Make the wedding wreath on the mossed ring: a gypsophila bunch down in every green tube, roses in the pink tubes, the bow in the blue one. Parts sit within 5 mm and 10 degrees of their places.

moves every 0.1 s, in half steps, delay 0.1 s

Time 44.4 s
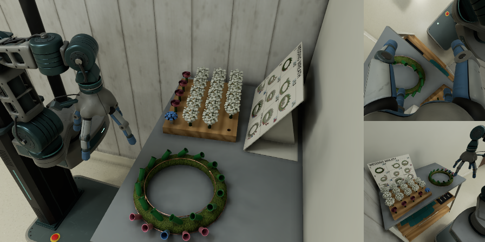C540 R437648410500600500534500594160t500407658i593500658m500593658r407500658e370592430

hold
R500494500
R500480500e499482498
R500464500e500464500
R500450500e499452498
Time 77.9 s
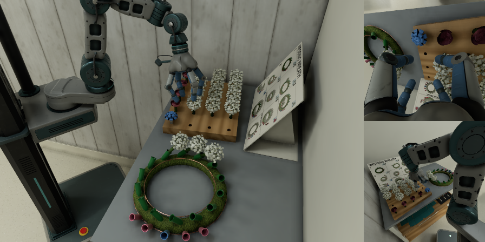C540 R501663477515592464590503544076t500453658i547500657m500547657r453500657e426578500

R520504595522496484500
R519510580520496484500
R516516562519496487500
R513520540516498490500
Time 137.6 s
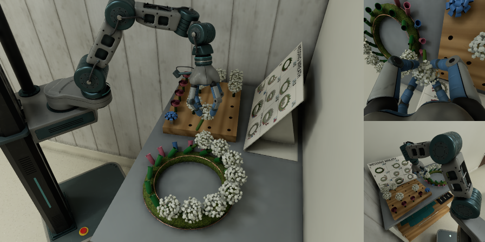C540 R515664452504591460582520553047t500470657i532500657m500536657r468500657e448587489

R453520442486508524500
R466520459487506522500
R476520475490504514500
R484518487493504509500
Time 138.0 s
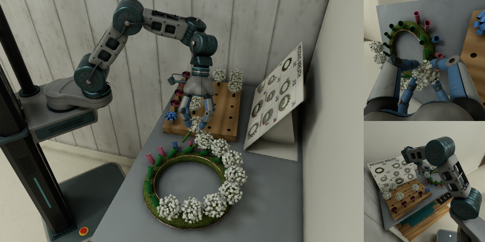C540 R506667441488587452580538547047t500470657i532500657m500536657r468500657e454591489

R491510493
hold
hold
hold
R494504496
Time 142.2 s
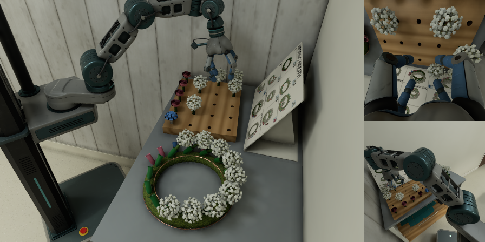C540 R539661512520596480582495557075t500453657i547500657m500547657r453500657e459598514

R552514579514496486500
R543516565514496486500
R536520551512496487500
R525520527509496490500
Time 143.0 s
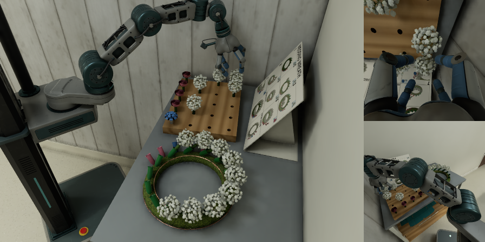C540 R553668534533594494578477558075t500453657i547500657m500547657r453500657e464606517

hold
hold
R506514498t500504500i495500500m500495500r505500500
R510530498502498499500e511520490
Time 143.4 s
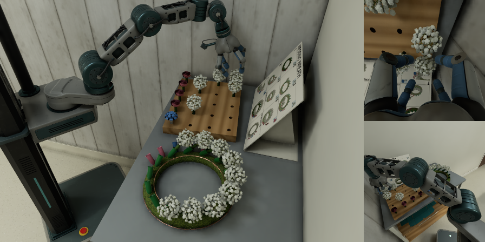C540 R553667534533594494578476558075t500453657i547500657m500547657r453500657e464606517

R514540497t500504500m500495500
R514538497t500504500i495500500m500495500r504500500
R511528500499500498500t500504500i496500500m500495500r504500500
R507518502t500504500i496500500m500495500r504500500
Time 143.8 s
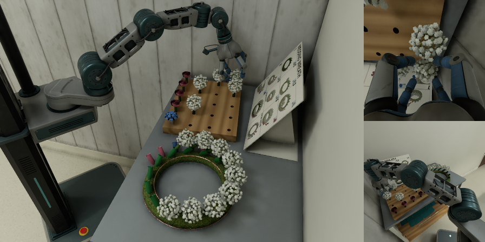C540 R556675533533594495577476559065t500458657i542500657m500542657r458500657e466610515

Rt500504500i496500500m500495500r504500500
Rt500504500i496500500m500495500r504500500
Rt500504500i496500500m500495500r504500500
R500500500t500504500i496500500m500495500r504500500
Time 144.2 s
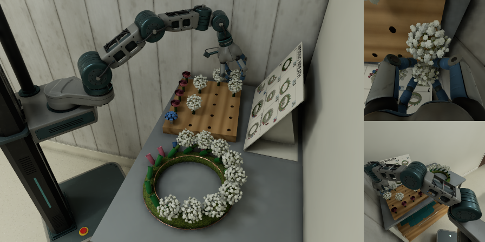C540 R557677534534594495577475559053t500463657i537500657m500536657r463500657e467611516

Rt500499500i496500500m500499500r504500500
R500498500t500499500i501500500m500500499r504500500
R500490500t500501500i499500500m500498499r499500500
R500478500t500507498i491500497m500489497r508500497
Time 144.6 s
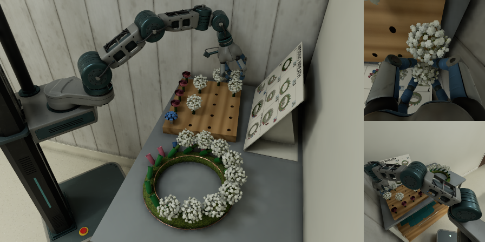C540 R557677534534594495577475559052t500464657i535500658m500535658r466500657e467611516

R500462500t500513496i481500493m500481493r516500494
R496448499t500516494i476500490m500475490r523500491
R476436498500498494500r521500491
R452430492501496485500
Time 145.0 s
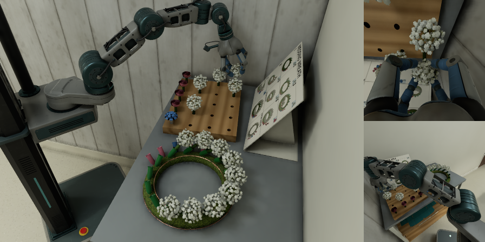C540 R556668534535594495577475559046t500467657i533500657m500532657r469500657e466609517

R430430477501496478500
R417438464500494477500
R411448456497494480500e388434420
R408456446496494484500
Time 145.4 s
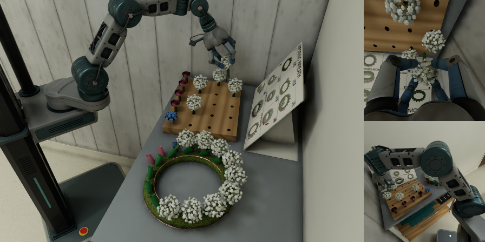C540 R542654528550587496569463562046t500467657i533500657m500532657r469500656e448592505

R411464437494496489500
R414472434492496495500
R417478430489496500500
R419482425488496502500
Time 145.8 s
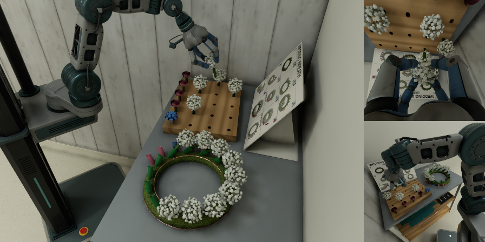C540 R526647517557582495564460565046t500467657i533500657m500532657r469500656e426582489

R422486422489498506500
R424490419488498509500
R427494416485498512500
R430500413484498514500
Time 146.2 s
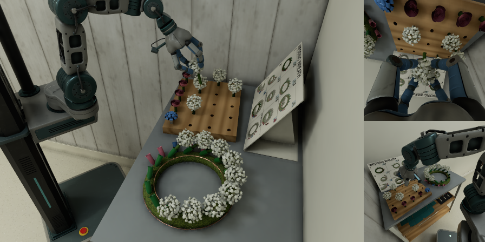C540 R507644498555583489563467570046t500467657i533500657m500532657r469500656e411577477

R434504411483498519500
R437510408482498521500
R443514408482496526500
R449520406482496528500
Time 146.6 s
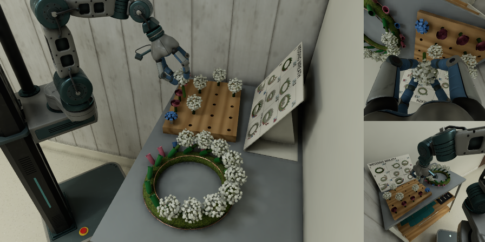C540 R493645479546587480564483575046t500467657i533500657m500532657r469500656e400577469

R454528404481498530500
R461534404479498531500
R474538412478496534500
R485542418478496534500
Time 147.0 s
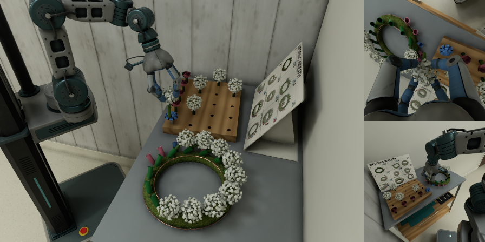C540 R483651459528591469563507577046t500467657i533500657m500532657r469500656e398577468

R495546429478496534500
R503548439480498533500
R512544451482498532500e594524519
R520542461483498530500
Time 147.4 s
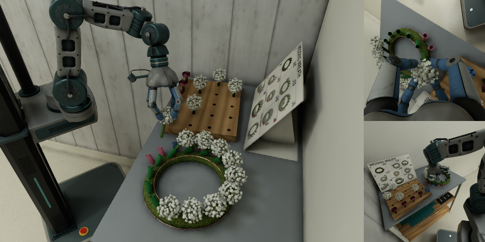C540 R482660444507590457556533576046t500467657i533500657m500532657r469500656e412578471

R521538471486496524500
R521532482488498519500
R519526489490498514500
R516520490493498509500
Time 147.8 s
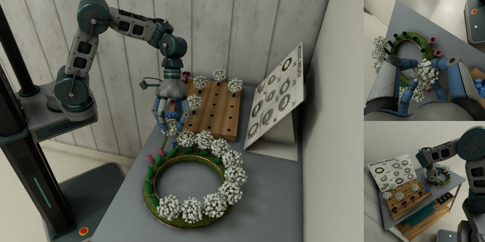C540 R485667438494586449548547574046t500467657i533500657m500532657r469500656e429584475

R509510495
hold
hold
hold
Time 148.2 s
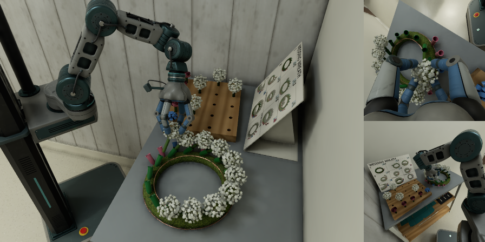C540 R487669437491584447546551573046t500467657i533500657m500532657r469500656e434586476

hold
R497506499499502503500
R496510495
R495514491
R492514490
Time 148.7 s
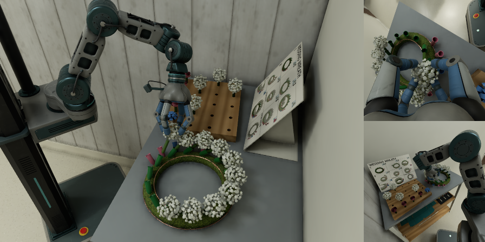C540 R487670437489584446546552572046t500467657i533500657m500532657r469500656e435587477

R490514489
R491514488
R491516486
R487518483
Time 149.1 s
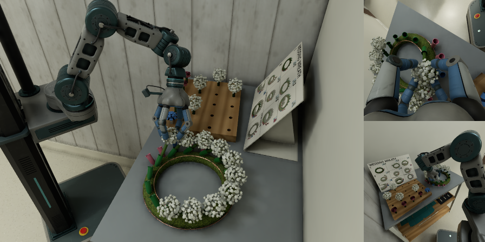C540 R485673434489584446546552572046t500467657i533500657m500532657r469500656e435587475

R490518484
R491514488
hold
R499502498
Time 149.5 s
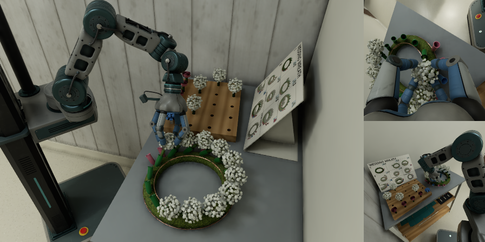C540 R483677432489584446546552572046t500467657i533500657m500532657r469500656e434587473

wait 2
R500500500t500507498i489500496m500488496r510500497
R501498502t500499500i501500500m500501500r499500500
Rt500498500i502500500m500502500r498500500
R501496502t500496500i504500500m500504500r496500500
R499492504t500490500i510500500m500512500r489500500
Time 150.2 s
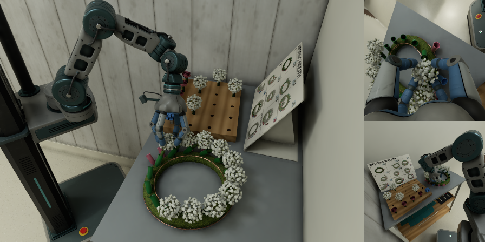C540 R483677431489584446546552572050t500465657i535500657m500534657r467500657e434587473

R502486510t500487500i512500500m500514500r486500500
R504472518t500492500i509500500m500510500r490500500
R506460528503500501500
R510460534511494502500
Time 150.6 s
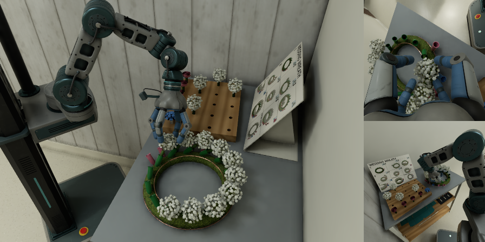C540 R483674433489584446546552572074t500453657i546500657m500546658r455500657e433586474

R514466539520490503500
R519474540527486503500
R521482539533484503500
R523488540535482502500
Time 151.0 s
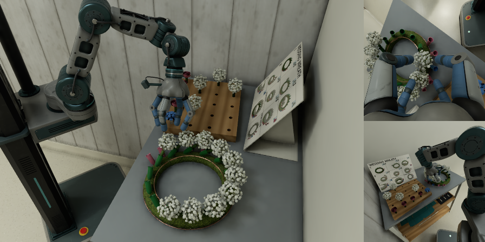C540 R486667442491590457540543581075t500453657i547500657m500547658r454500657e430584475

R524490542534482500500
R525490546533480498500
R527492545535480496500e486504467
R527494545535480496500e488508462
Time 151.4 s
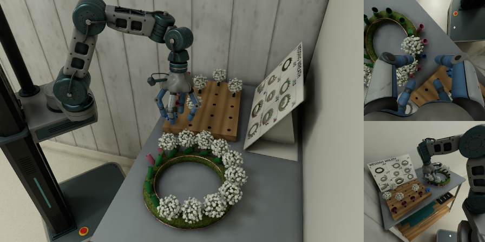C540 R491664452495597478527523593075t500453657i547500657m500547658r454500657e428583471

R527494545535480496500
R528496547534480494500
R528500547535480491500
R525502546535480491500
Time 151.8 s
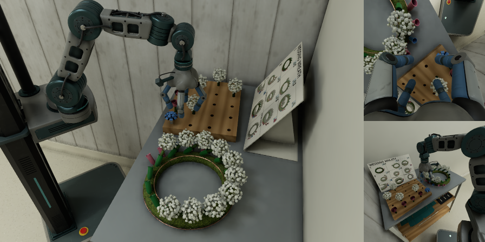C540 R497663462499600500513500599075t500453657i547500657m500547658r454500657e427585464

R525502544535480491500
R523506545534482490500
R521510541536482487500
R517512536534482488500
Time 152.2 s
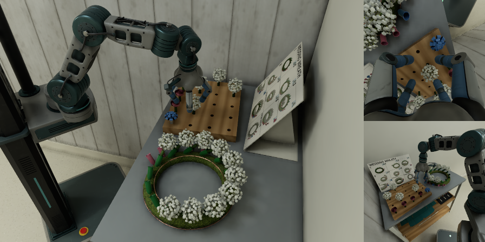C540 R503663472503597523498477597075t500453657i547500657m500547658r454500657e432587460

R515514529530484489500
R511516524524488491500
R506516517521490492500
R503516509515494495500
